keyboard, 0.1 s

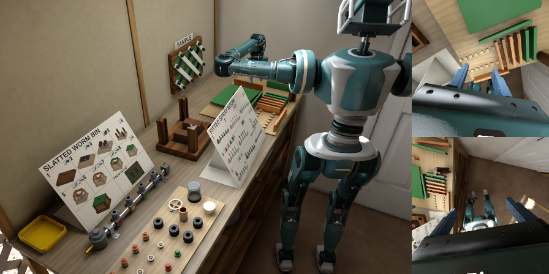R 729 503 1550, 0 100 0, 100 0 -7, 110. L 257 758 1535, 3 100 -6, 90 0 44, 52. Base. Camera 1835, -1 59 80, 100 1 0

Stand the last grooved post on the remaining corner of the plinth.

L> d19 w13 e2
